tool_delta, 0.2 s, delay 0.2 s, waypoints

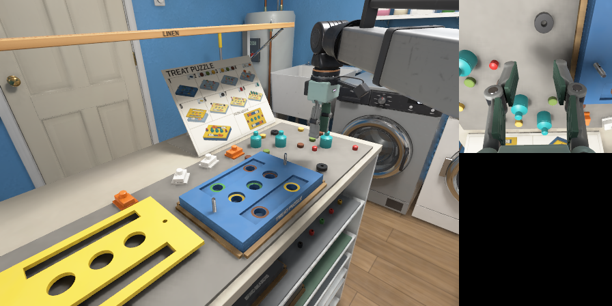R 232 267 631, 1 100 0, -71 0 -70, 40. Camera 387, -2 46 89, 100 4 0

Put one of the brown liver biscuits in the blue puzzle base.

R415557529500499500500
